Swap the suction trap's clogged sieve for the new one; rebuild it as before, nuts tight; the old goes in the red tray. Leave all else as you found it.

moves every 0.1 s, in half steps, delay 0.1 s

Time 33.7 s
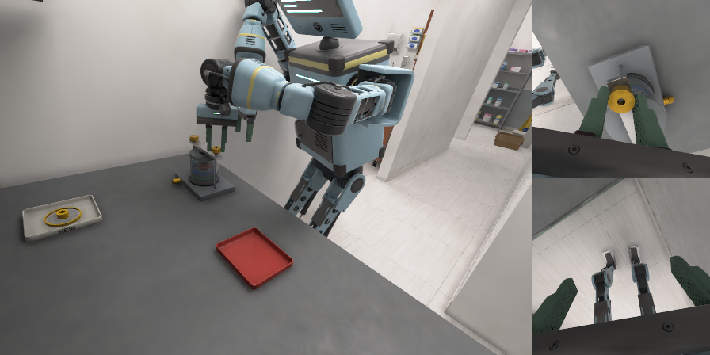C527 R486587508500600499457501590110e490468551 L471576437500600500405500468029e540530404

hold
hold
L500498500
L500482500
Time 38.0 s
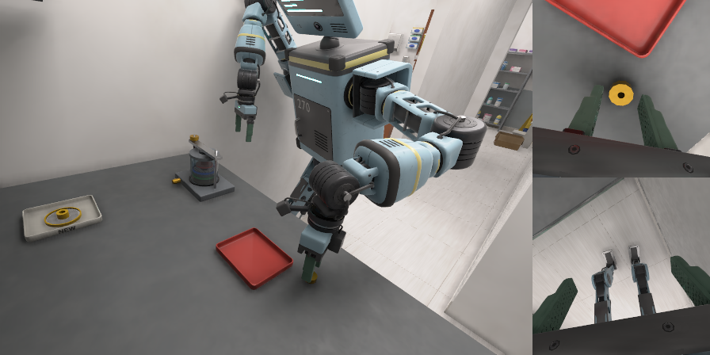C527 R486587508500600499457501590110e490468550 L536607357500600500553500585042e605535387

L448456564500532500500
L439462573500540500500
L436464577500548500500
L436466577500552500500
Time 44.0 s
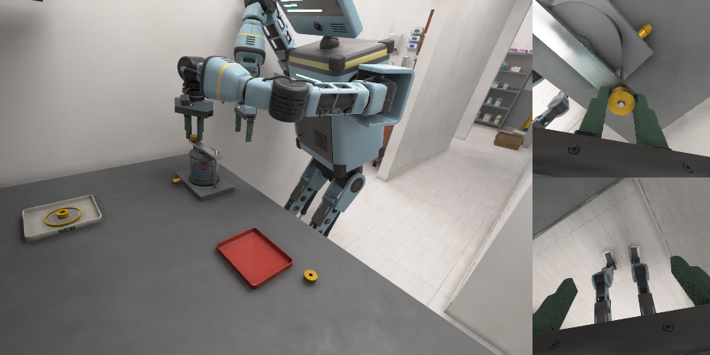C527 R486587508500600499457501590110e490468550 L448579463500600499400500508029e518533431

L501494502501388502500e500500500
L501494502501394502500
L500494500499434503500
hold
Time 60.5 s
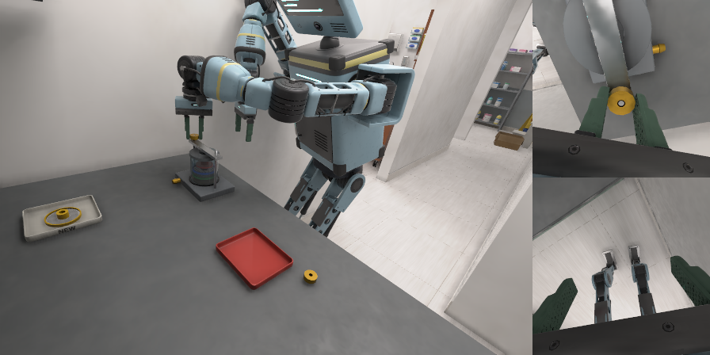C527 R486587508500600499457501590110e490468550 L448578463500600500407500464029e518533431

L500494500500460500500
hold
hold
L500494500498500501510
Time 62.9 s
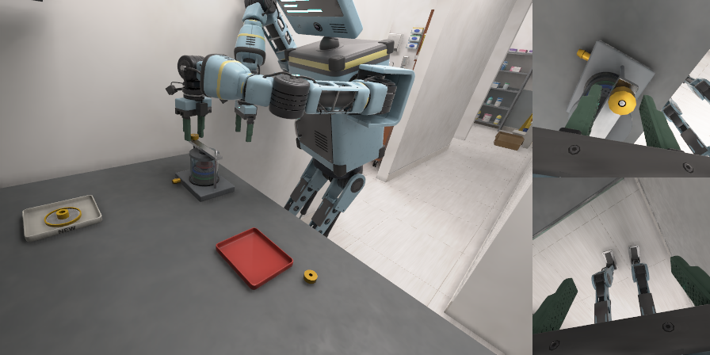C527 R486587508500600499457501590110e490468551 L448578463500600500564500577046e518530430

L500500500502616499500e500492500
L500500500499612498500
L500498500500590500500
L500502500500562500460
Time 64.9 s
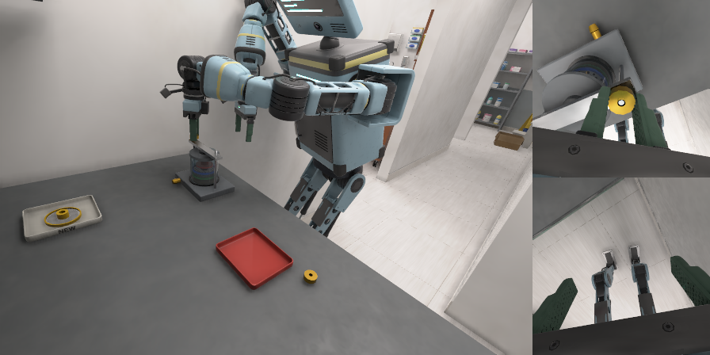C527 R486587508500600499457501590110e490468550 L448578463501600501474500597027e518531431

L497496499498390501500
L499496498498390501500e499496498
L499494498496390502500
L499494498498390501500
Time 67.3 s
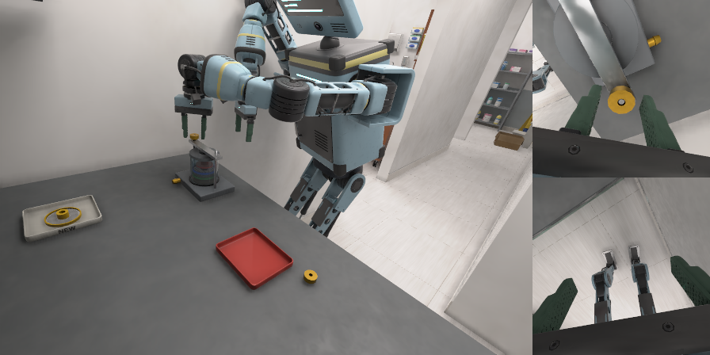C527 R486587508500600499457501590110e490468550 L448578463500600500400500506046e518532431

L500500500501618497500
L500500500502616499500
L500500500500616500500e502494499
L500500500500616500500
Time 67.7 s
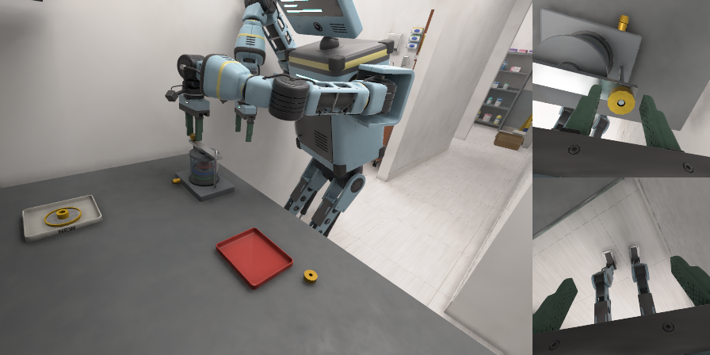C527 R486587508500600499457501590110e490468551 L448578463500600500441500581046e518531431

L500500500499616498500
L500504500499618498500
L500500500500616500500e499492498
L500500500500616500500
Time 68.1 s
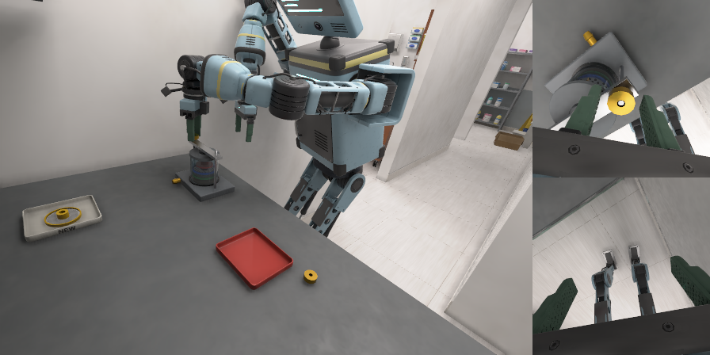C527 R486587508500600499457501590110e490468550 L448578463500600500525500597046e518531431

L500500500500616500500
L500502500499610498500
L500500500499582498500
L500500500500546500460
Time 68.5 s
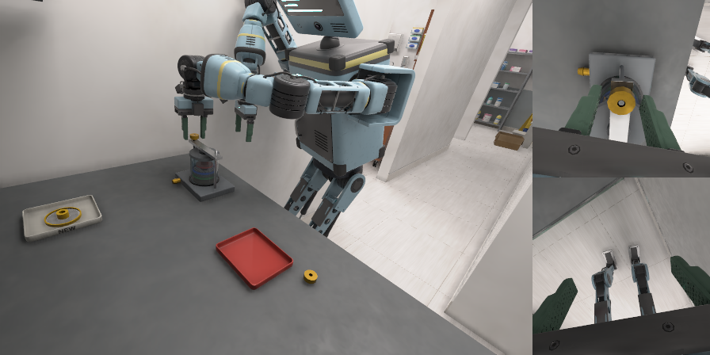C527 R486587508500600499457501590110e490468550 L448578463500600500593500537046e518530431

L500500500500520500460
L500500500500506500460
L500500500500500500469
L500500500500492500500e499492498
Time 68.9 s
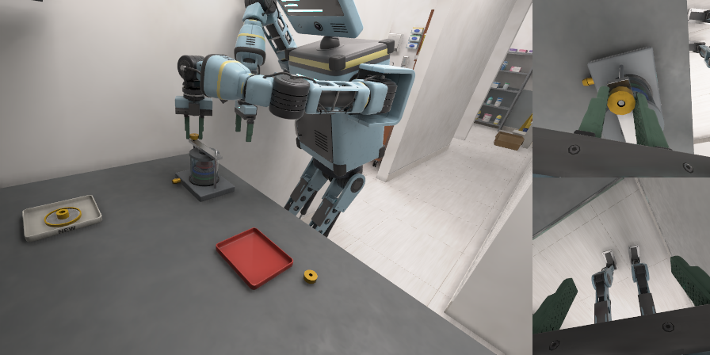C527 R486587508500600499457501590110e490468550 L448578463500600500597500523029e518530431

L500498500500454500500e499492498
L500498500501412502500
L498498501501394502500
L498498501500392500500
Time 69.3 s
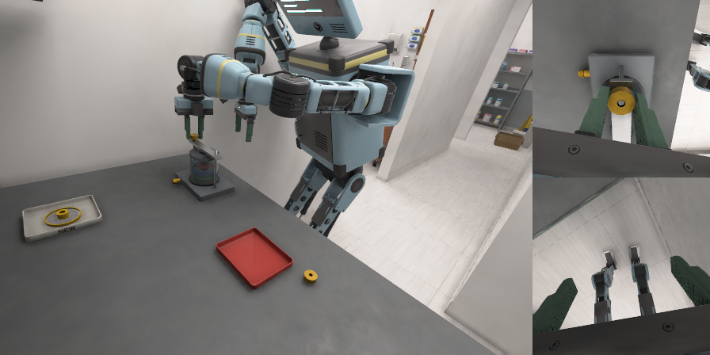C527 R486587508500600499457501590110e490468551 L448578463500600500578500563029e518530430

L498498501499392503500e501498502
L498496501499392503500
L500496500500392500500
L499496498500390500500e500500500
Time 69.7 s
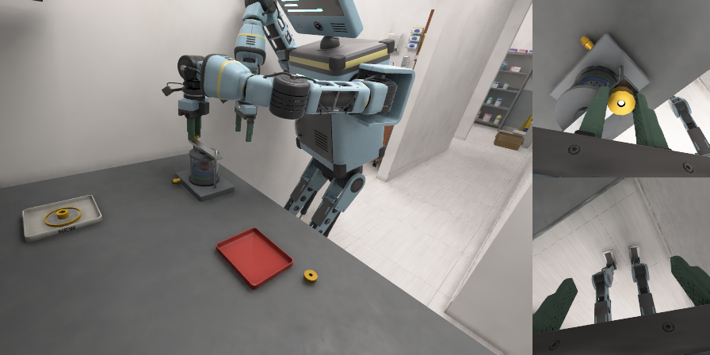C527 R486587508500600499457501590110e490468550 L448578463500600500517500598029e518530431

L497496499499392503500
L497496499499392503500
L499494498501390502500e499498498
L499494498500390500500
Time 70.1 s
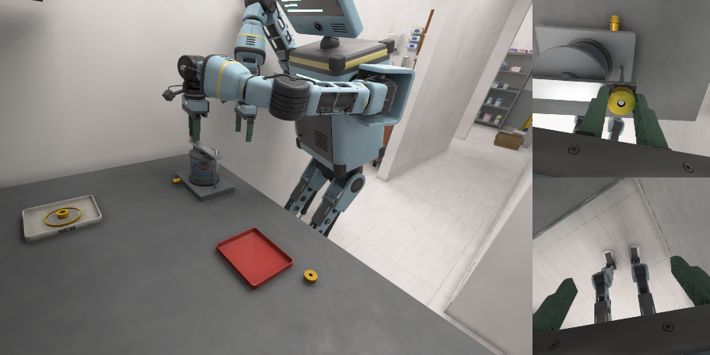C527 R486587508500600499457501590110e490468550 L448578463500600500431500572029e518531431

L499494498498392501500
L499494498499392503500
L499494498499390503500e500498500
L499494498499398503500
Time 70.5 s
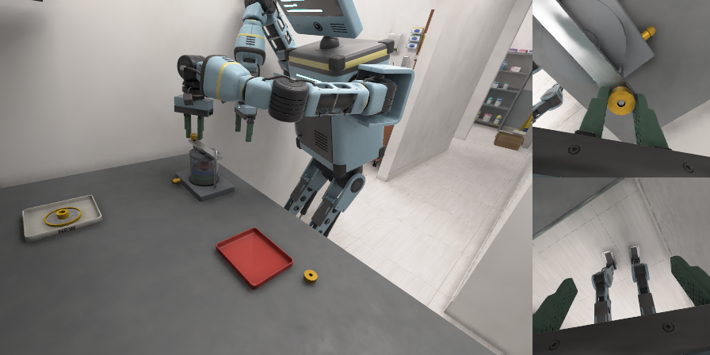C527 R486587508500600499457501590110e490468550 L448578463500600500400500498029e518532431

L500498500500438500500
L500502500
L500502500500496500500
L500500500
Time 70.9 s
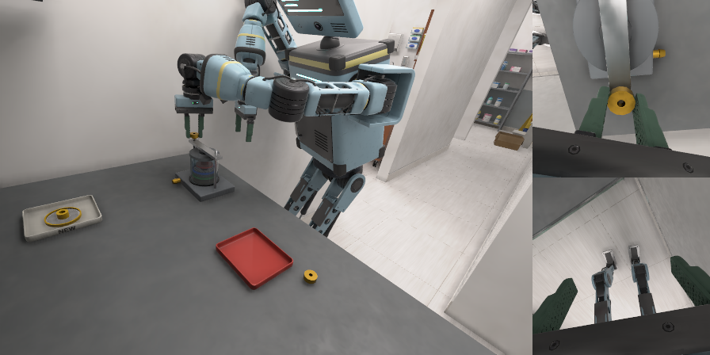C527 R486587508500600499457501590110e490468550 L448577463500600500408500461029e518532431

hold
L500496500
L500480500
L502462499500502500500
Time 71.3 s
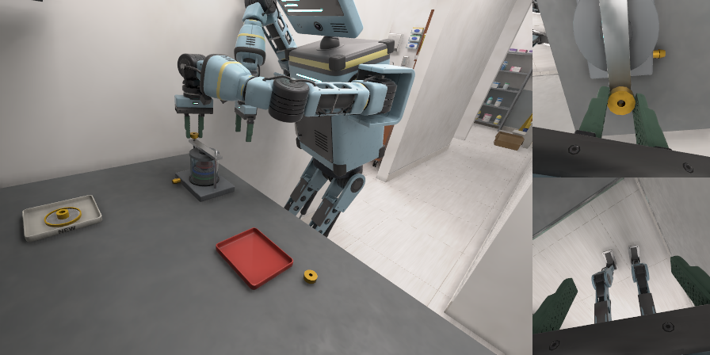C527 R486587508500600499457501590110e490468550 L448577463500600500408500460029e518532431

L511456490500512500500
L522460477500524500500
L534476462500546500500
L544492450499568498500e537496442
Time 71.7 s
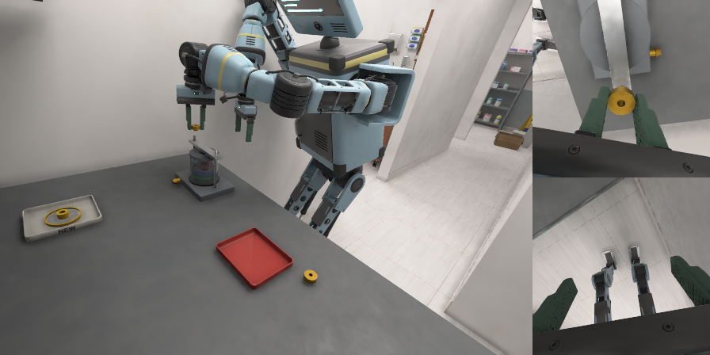C527 R486587508500600499457501590110e490468550 L450569461499600500405499469029e519528428

L549504447501584497500e542500439
L549506447501594497500e545504440
L546506451499594498500e543506448
L545506452499596498500e544506454
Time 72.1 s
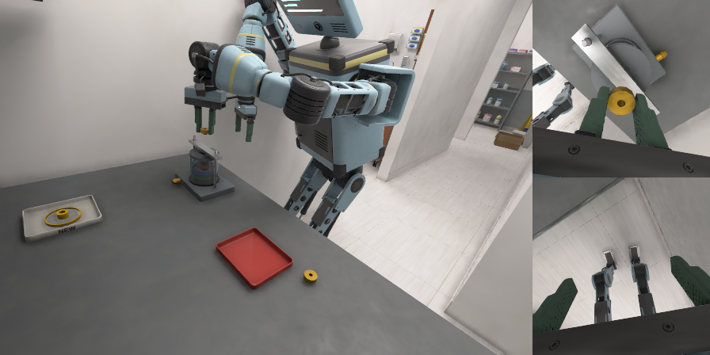C527 R486587508500600499457501590110e490468550 L461568450500600500404500529029e528528415

L543504452499598498500e544504459
L542508455499596498500e545504460
L540508456501596497500e544506463
L540508456501598497500e547504464
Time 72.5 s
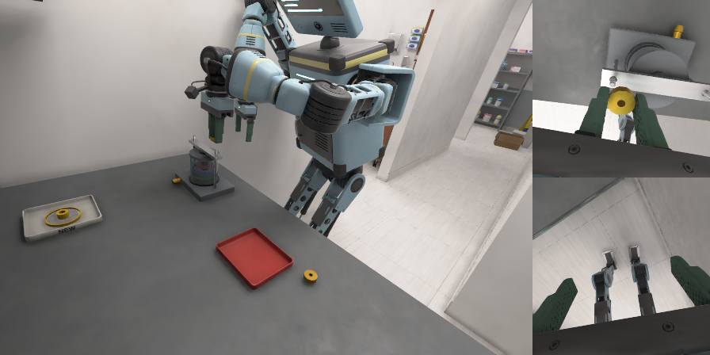C527 R486587508500600499457501590110e490468550 L470570439500600499448500585029e538530405

L542520455500596500500
L543532452500592500500
L543554452499586498500
L542576455499578498500
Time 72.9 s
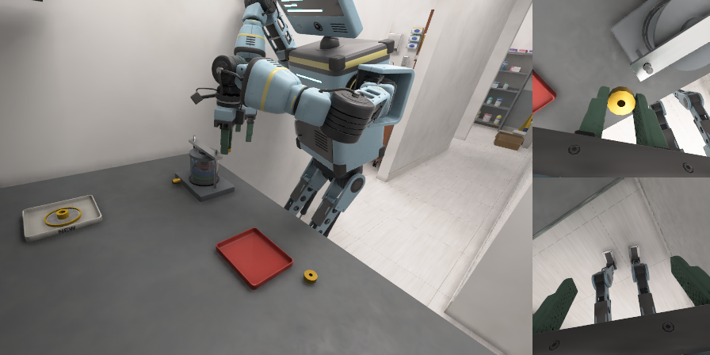C527 R486587508500600499457501590110e490468550 L480574429500600500518500598029e549532397

L538586457499568498500
L537586458500558500500e551526480
L530586466500542500500
L524588476500528500500
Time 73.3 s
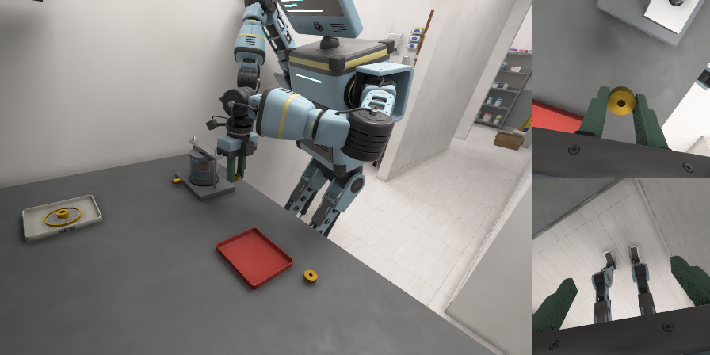C527 R486587508500600499457501590110e490468550 L488592419500600500565500576029e561539392

L511576487500516500500
L505562493
L501544497
L501530502
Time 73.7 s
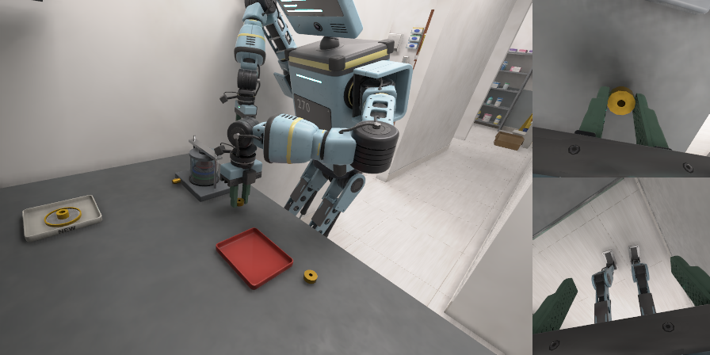C527 R486587508500600499457501590110e490468551 L492609416500600500575500566029e565546392

L501514502
L500504500
hold
hold
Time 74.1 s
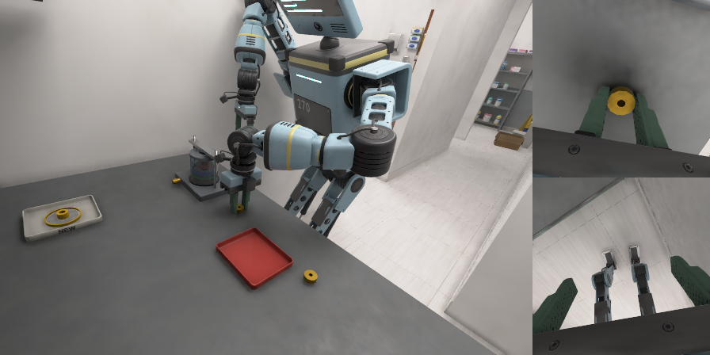C527 R486587508500600499457501590110e490468551 L492614416500600500575500566029e565547393

L500498500500502500513
hold
L500500500
hold
L500496500
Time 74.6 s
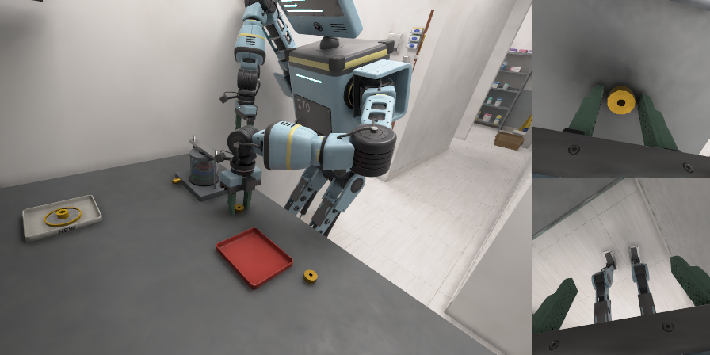C527 R486587508500600499457501590110e490468550 L492613416500600500576500565042e565547393

L498470501
L497440504
L491418509e493462495
L486406516e481458499
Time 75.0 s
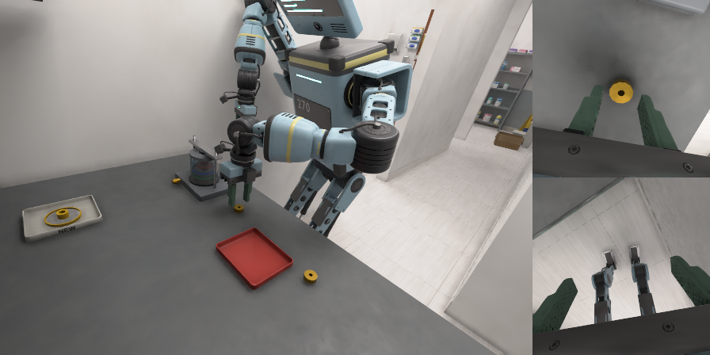C527 R486587508500600499457501590110e490468550 L491604416500600500576500565042e565545392

L479404525e473462505
L475406529e467464511
L471408531e460462514
L469418535
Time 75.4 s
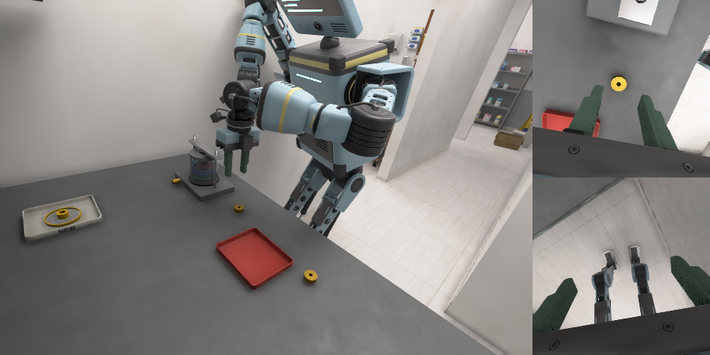C527 R486587508500600499457501590110e490468550 L487583422500600499576500565042e559536393

L458444545500498500500
L446468556
L436488568
L430496573
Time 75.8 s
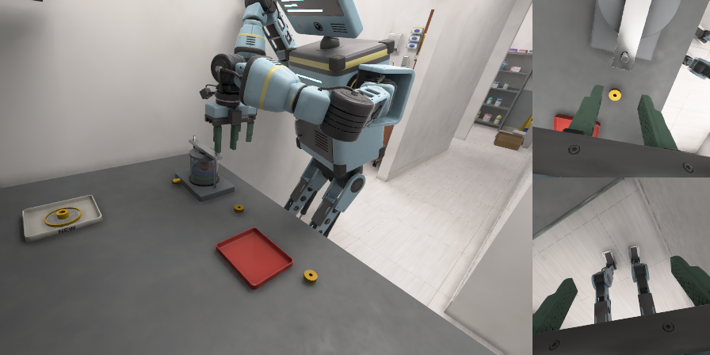C527 R486587508500600499457501590110e490468550 L476572432500600500575500566042e547531399

L432500572e428490561
L435500570e435488561
L446500560
L458500545
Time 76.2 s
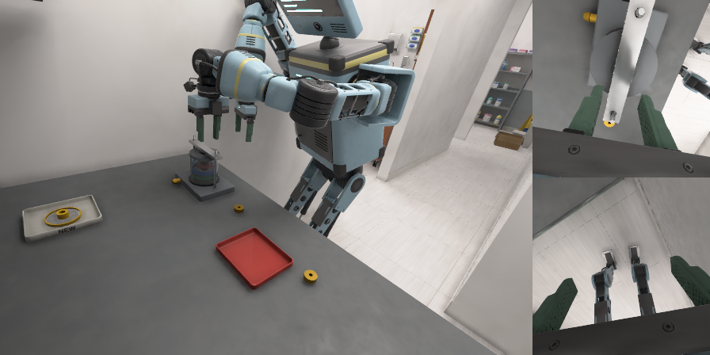C527 R486587508500600499457501590110e490468550 L462572448500600500575500566042e531529412

L475498525
hold
hold
hold
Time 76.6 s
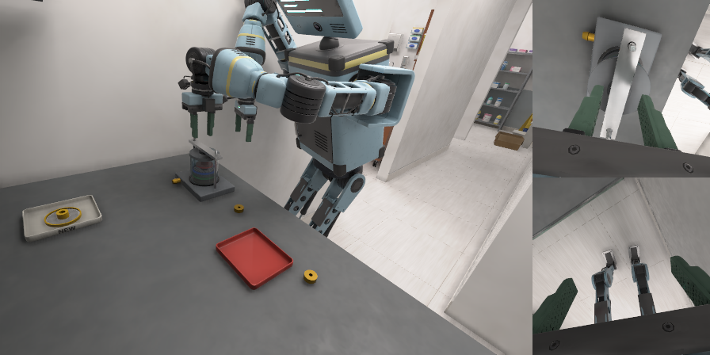C527 R486587508500600499457501590110e490468551 L457572453500600499575500566042e525529419

L500524500
L500548500
L500550500
L500536500500500500460
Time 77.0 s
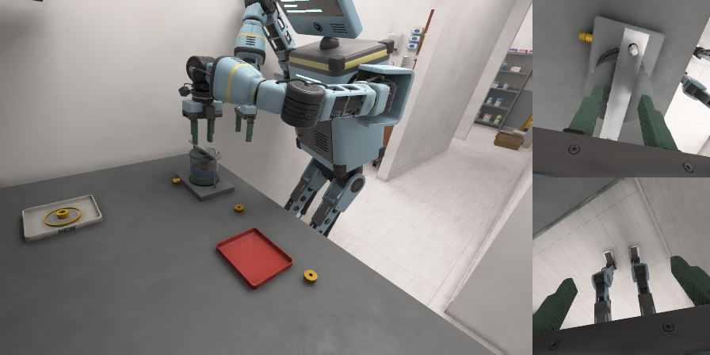C527 R486587508500600499457501590110e490468551 L457579453500600500575500566042e526532418

L500518500500500500460
L502506499500502500465
L500500500
L500498500
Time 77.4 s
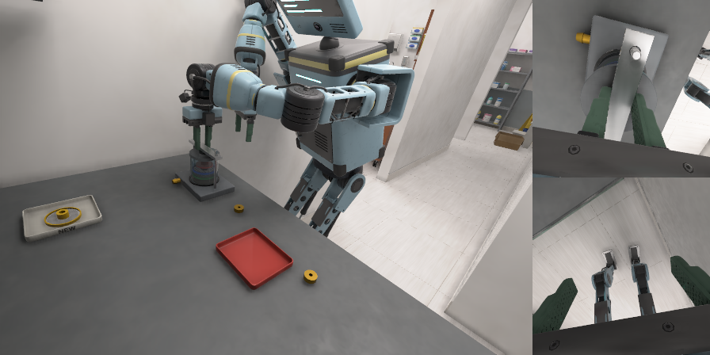C527 R486587508500600499457501590110e490468551 L457582453500600500576500565025e526534418

L500480500
L500460500
L501450502
L502448499e498468501
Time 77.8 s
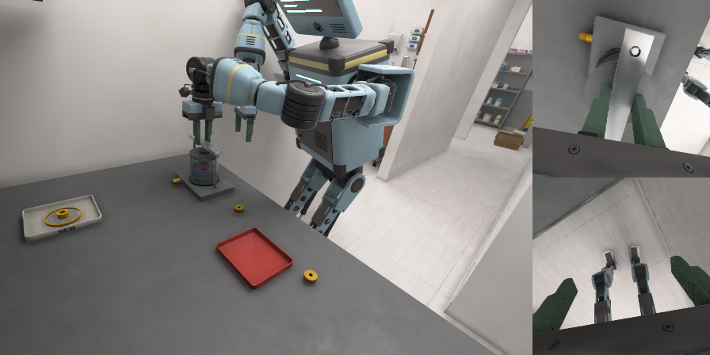C527 R486587508500600499457501590110e490468551 L457576453500600500576500565025e526532418

L504450486500504500500e504468495
L509458470502512499500e512476485
L518478448502526499500
L524498426500542500500
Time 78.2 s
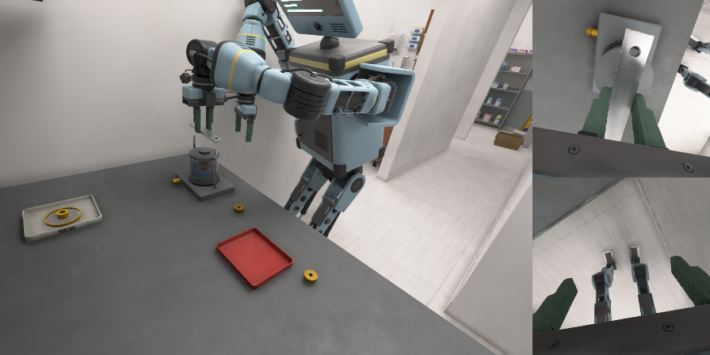C527 R486587508500600499457501590110e490468550 L459567448500600500580500560025e527526417

L527506411500558500500
L532514402499572498500
L533516399499580498500
L532518402500584500500e551504459
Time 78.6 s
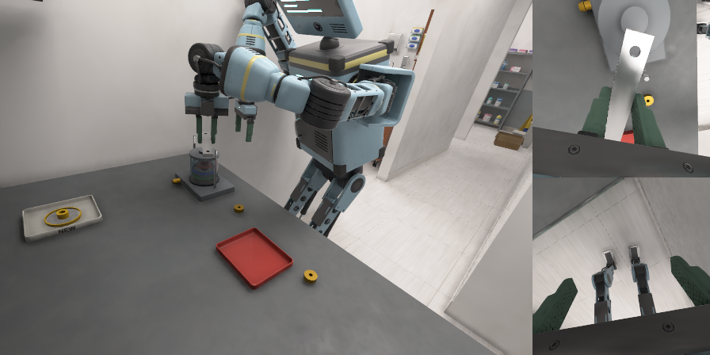C527 R486587508500600499457501590110e490468551 L465569428500600500599500516025e536527407

L531528404500582500500e551506464
L529542410500576500500e545514469
L525564423500564500500
L522578434498552501500
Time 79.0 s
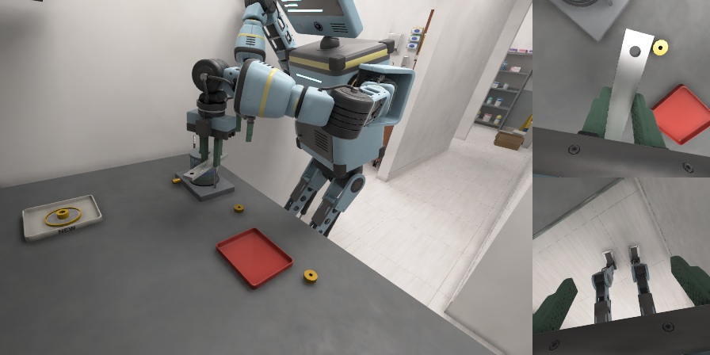C527 R486587508500600499457501590110e490468550 L472577408500600501591500458025e547530399

L518582441498544501500
L518586441500538500500
L517586443500530500500
L516582453500524500500
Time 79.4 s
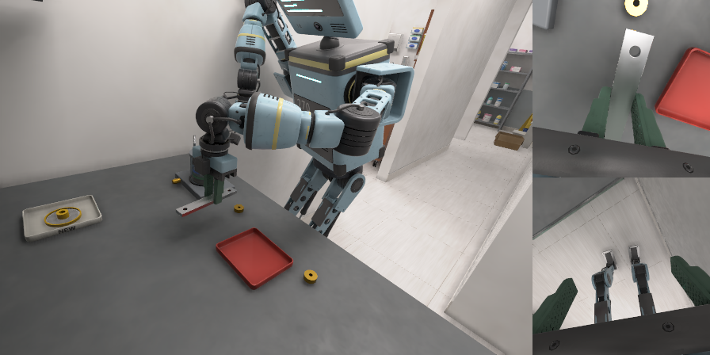C527 R486587508500600499457501590110e490468550 L476595394500600500573500432025e553538396

L510574468498516501500
L505562484498508501500e500520504
L502546495e496512505
L500530500
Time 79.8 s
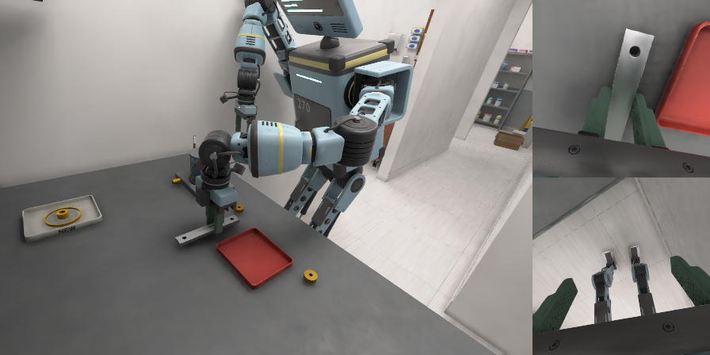C527 R486587508500600499457501590110e490468550 L478611388500600500566500425025e554544396

L501516502
hold
L500500500
hold
L498500501500500500517
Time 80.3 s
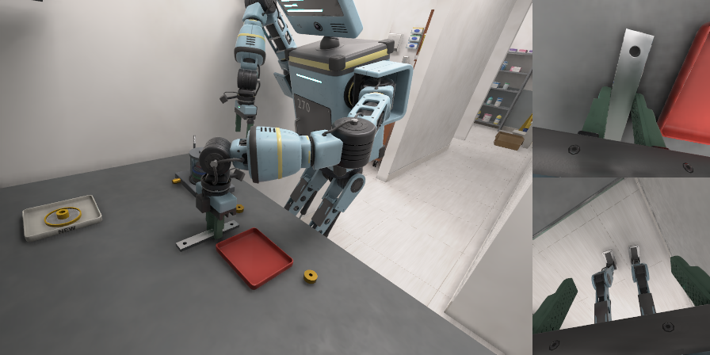C527 R486587508500600499457501590110e490468550 L478614388500600500566500425025e554545397

hold
L500500500
hold
L500496500500500500510
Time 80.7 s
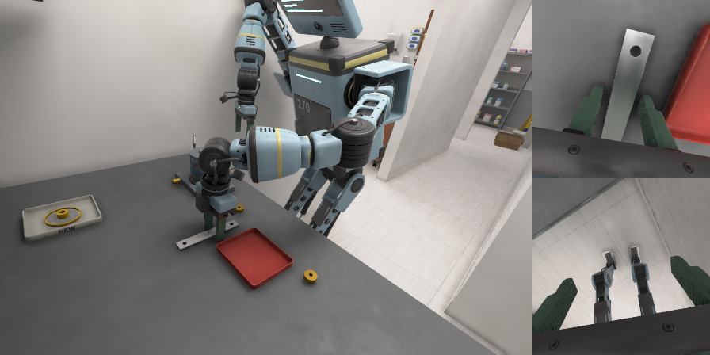C527 R486587508500600499457501590110e490468550 L478614388500600500566500425042e554546397

L499472503500498500500
L498444508500494500500
L493428526500476500500
L488424545500456500500
